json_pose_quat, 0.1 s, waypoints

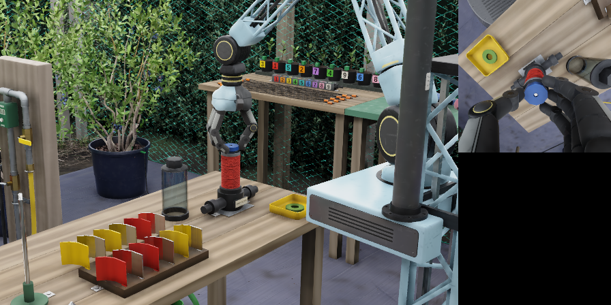R 664 14 203, -1 0 -100, 51 86 0, 40, tips 0 -30 176, 30 22 177, 0 33 179, -30 22 176. Camera -771 1302 745, 72 -64 -28, -66 -75 0
{"arm": {"position": [0.664, 0.014, 0.203], "rotation": [0.003, -0.266, -0.964, -0.002], "gripper": 0.040, "thumb": [0.000, -0.030, 0.176], "index": [0.030, 0.022, 0.177], "middle": [0.000, 0.033, 0.179], "ring": [-0.030, 0.022, 0.176]}}

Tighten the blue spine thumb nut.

{"arm": {"position": [0.662, 0.016, 0.204], "rotation": [0.004, -0.464, -0.886, 0.001], "gripper": 0.025, "thumb": [0.000, -0.020, 0.173], "index": [0.030, 0.023, 0.177], "middle": [0.000, 0.020, 0.176], "ring": [-0.030, 0.022, 0.177]}}
